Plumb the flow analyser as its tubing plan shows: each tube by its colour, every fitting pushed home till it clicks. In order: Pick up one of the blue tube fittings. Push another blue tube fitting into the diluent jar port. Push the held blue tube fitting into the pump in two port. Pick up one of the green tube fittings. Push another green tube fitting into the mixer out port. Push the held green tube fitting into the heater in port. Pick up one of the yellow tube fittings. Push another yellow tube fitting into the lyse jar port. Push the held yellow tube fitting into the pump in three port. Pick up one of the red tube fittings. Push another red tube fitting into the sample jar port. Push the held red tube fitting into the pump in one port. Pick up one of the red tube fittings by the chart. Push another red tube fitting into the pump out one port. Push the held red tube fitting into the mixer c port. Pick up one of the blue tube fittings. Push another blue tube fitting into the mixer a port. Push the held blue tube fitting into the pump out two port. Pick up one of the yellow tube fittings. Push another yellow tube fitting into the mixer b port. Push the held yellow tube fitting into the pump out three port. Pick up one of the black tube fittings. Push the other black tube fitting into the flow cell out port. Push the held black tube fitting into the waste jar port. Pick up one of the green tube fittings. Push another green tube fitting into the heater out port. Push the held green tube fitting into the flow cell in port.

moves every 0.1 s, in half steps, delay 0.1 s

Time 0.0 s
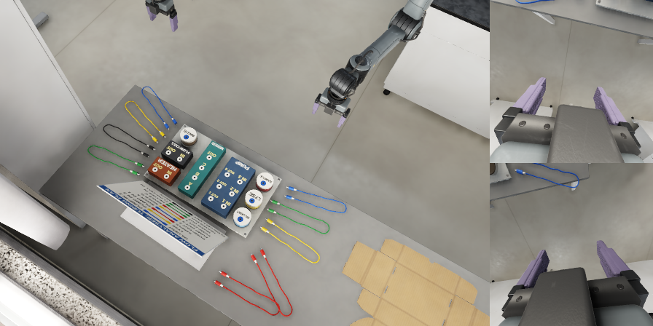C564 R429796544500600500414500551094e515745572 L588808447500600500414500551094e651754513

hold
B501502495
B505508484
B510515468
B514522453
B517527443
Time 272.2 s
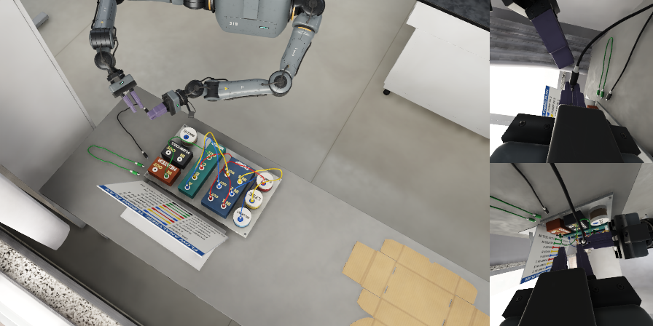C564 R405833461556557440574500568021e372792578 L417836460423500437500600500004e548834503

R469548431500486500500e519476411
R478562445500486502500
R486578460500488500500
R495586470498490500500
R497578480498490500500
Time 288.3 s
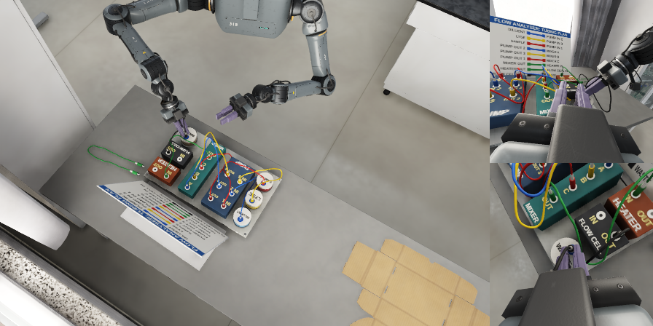C564 R452853450535581454420500439011e384793544 L486831455420500439439500580020e603866529

R496526508
R496530510
R496532510
hold
R496524510506500504500
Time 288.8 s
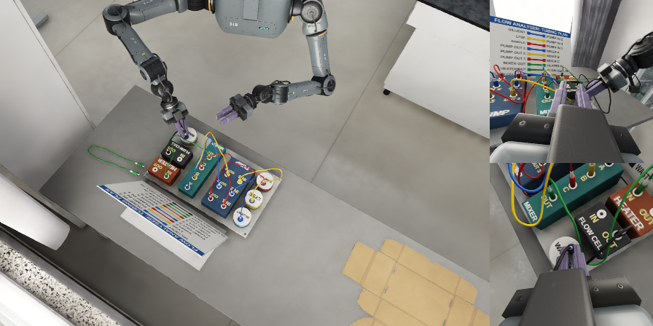C564 R451855451536580452421500439011e384794545 L486831455420500439439500580020e603866529

hold
hold
R498512504504500502500e504494494
R500502500502500500513e502494496
R500500500500500500500e504496496
hold
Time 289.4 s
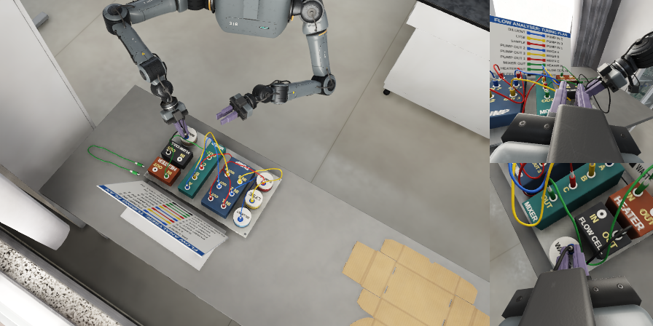C564 R451855451537580452421500439011e384793545 L486831456420500439439500580020e603866529

hold
hold
hold
hold
hold
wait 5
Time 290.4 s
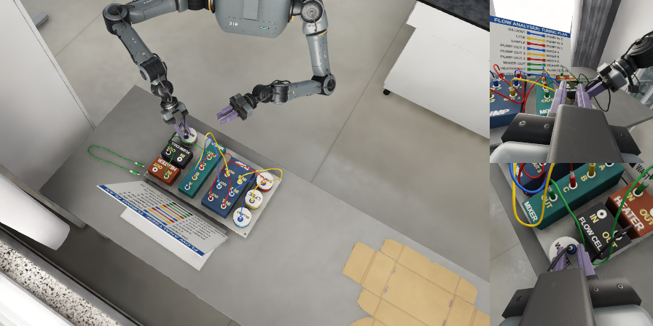C564 R451855451536580453421500439024e384793544 L486831456420500439439500580020e603866529

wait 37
R500498500
R496490504
R492478510
R487460519
R483442523
R485426521
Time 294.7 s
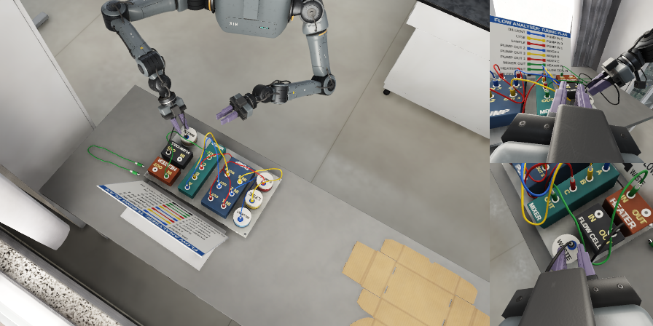C564 R449846454536580452421500439024e382790549 L486831456420500440440500580020e603866529

R493414514496500498500
R502402510490500492500e489474528
R508396510483498487500e487476537
R512392512479498483500e484492541
R515392513477500481500e486496541
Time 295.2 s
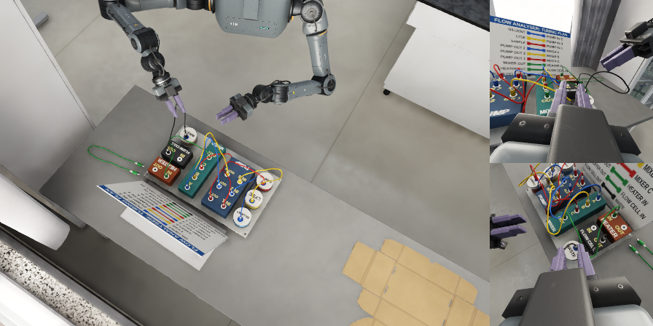C564 R449819458543570444421500439024e378785557 L486831456420500440440500580020e603866529

R515396513477500481500
R513404514477500483500
R508430510484500489500
R506454506490500492500
R504478502
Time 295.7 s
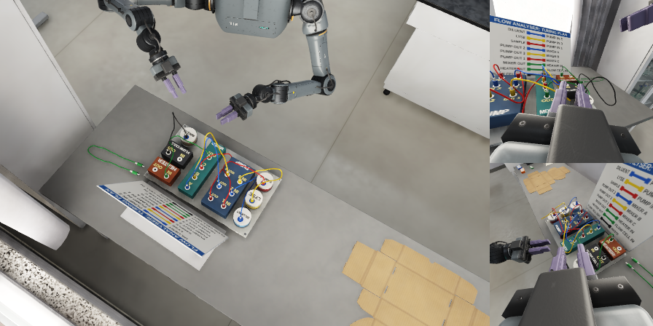C564 R452797461551553433421499439024e376785565 L486831456420500439439500580020e603866529

R500492500498500498500
hold
hold
hold
hold
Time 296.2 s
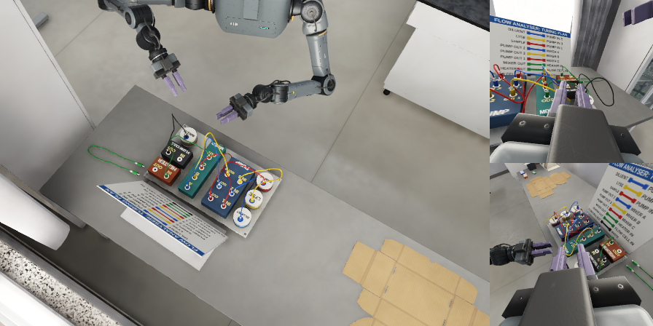C564 R452795461552552432421499439024e376785565 L486831456420500439439500580020e603866529

B499497503
B494488513
B487475526
B480463538
B477454547
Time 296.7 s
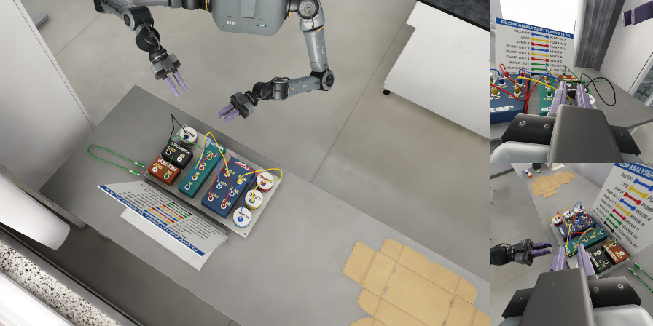C564 R453796462557552436425500433024e369785561 L488831459425500434434501575020e598866542

B476451551
B477453548
B480460541
R504500498 B485471530
B492485516
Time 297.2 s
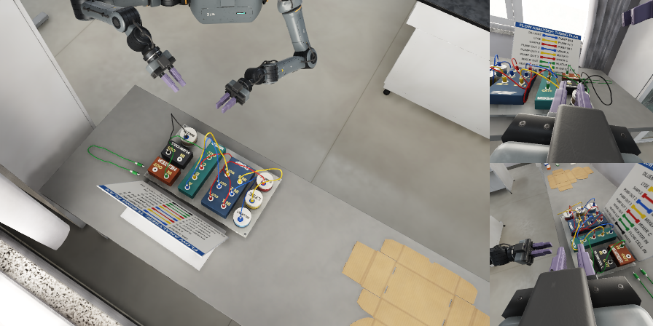C564 R452796467566553447437499422024e353785550 L486831470437500422422500563020e583866569

hold
hold
hold
hold
hold
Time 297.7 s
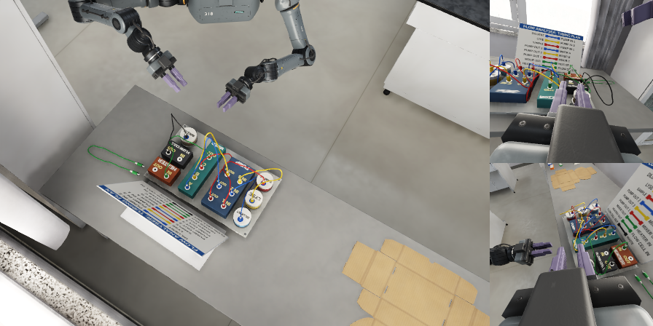C564 R453796467567552447438499422024e353785549 L487831470438500422422500562020e582866570

hold
hold
hold
hold
hold
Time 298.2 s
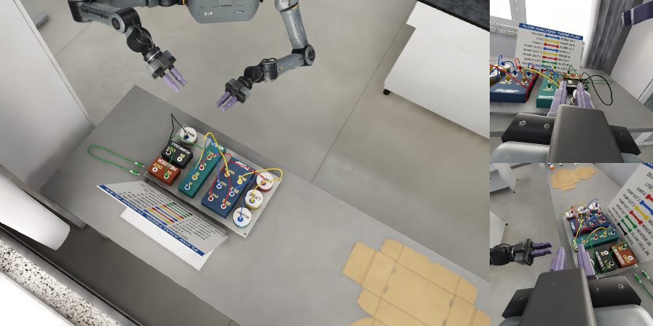C564 R453796467567552447438499422024e353785549 L487831470438500422422500562020e582866570

R492498494494494506497 L492500500496500496500
R482496489489488514500 L482500503492502490500
R469502479479480525500 L470500503485504483500
R457510472471472535500 L458500504481504477500
R447522466466464545500 L448498506475504471500
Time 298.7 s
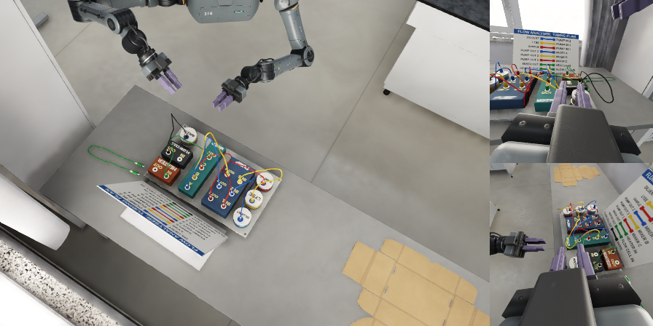C564 R446796463565556449453477415021e353784549 L481831471436500423424516563020e580865567

R438534460462456554500 L442500506471506467500
R438544460462452556500 L436500508469506463500
R438548460464450553500 L434500509466506461500
R438550460466450553500e512484488 L432498509465506463500
R438550462466448553500 L432498509465508463500
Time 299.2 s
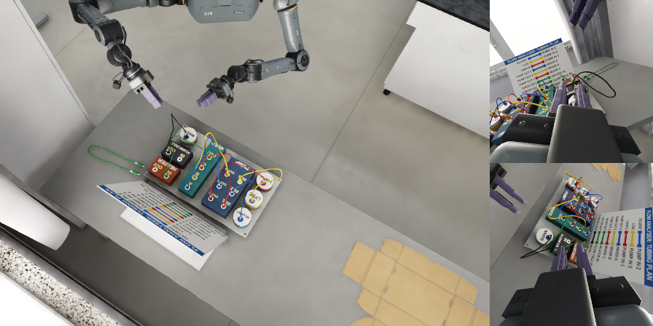C564 R429808452555570454515438423021e356782545 L463831473432499427441559555020e573862558

R436550462468444553500 L432500507464508461500
R436552460472442551500 L432502505463506463500
R438550460472440549500 L434502499463506463500
R438550462472438547500 L438504490463506465500
R445554464472438545500 L439506480465508467500e468462455
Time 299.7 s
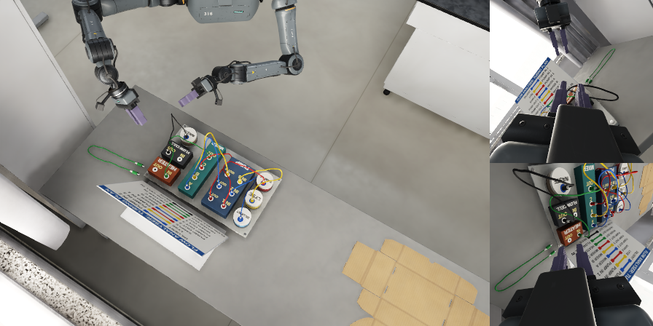C564 R412822441543581460577444468021e361778539 L444832473427499432471591530020e564856547

R451560468470436541500 L441510472467506467500e464458455
R459566472469432537500 L443512464469506471500
R467574477469432533500 L444514462473506477500
R473584483469434531500 L451512466479504483500
R475588485469436529500e500516496 L459510470485502487500
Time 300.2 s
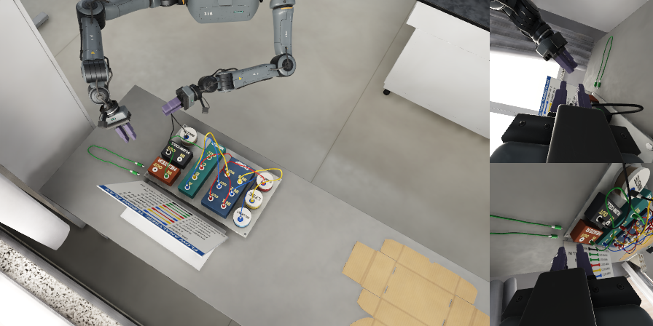C564 R401842433538584462590476536021e364781535 L429835463423500436496600504020e552846537

R479584487473444525500e502516494 L469508475492502492500
R482574489479454521500 L479506481
R488558490485470515500 L490504490
R492540492490482508500
R494520496
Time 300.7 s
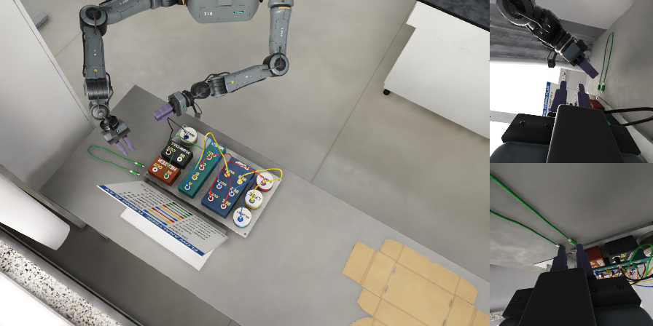C564 R396860430538584462572500570021e365786532 L423836459422500437500600500020e546843536

L500500500
hold
hold
hold
R506502498496500496505
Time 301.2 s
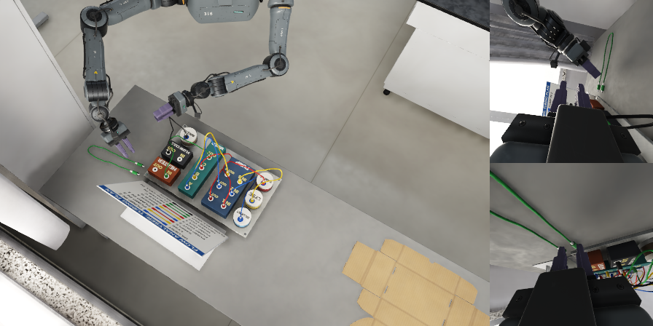C564 R396861430538584461571500570021e365786532 L423836459422500437500600500020e546843536

R512506492490500490500
R517510485483500483500
R521512479477502479500
R523512477475502477500
R523510479475502475500
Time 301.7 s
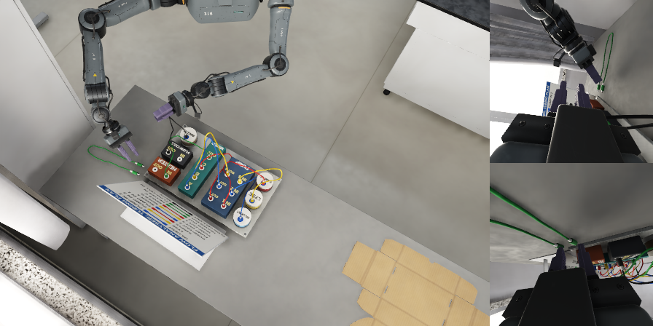C564 R401864426550570448572500570026e361794536 L423836459422500437500600500020e546843536

R519512481479502479500
R515518485485502487500
R512518490492500492500
R508516494
R502512496
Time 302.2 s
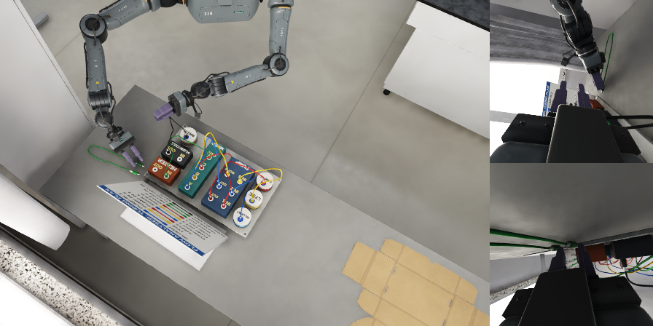C564 R405868422557557441572500569026e360801537 L423836459422500437500600500020e546843536

R500508498
hold
hold
R500500500500500500474
hold
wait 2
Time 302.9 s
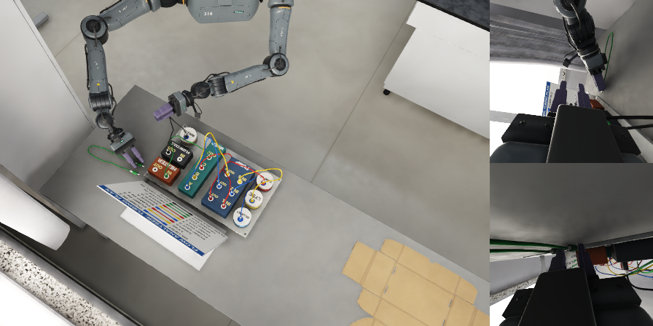C564 R405869422557557441572500569020e361801536 L423836459422500437500600500020e546843536

hold
hold
R500498500
R500486500
R500472502
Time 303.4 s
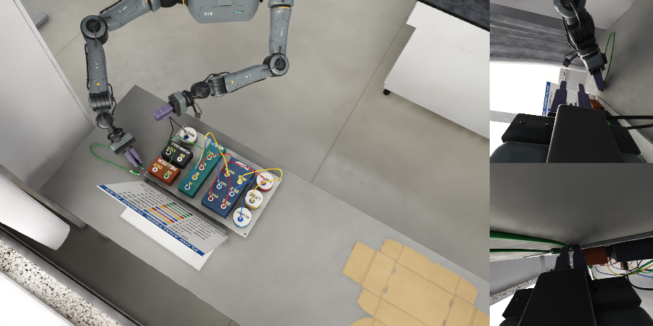C564 R405868422557557441572500569012e360801536 L423836459422500437500600500020e546843536

R500454512500502500500
R505440524
R510440544500502500500
R514446559500502500500
R515448569500504500500
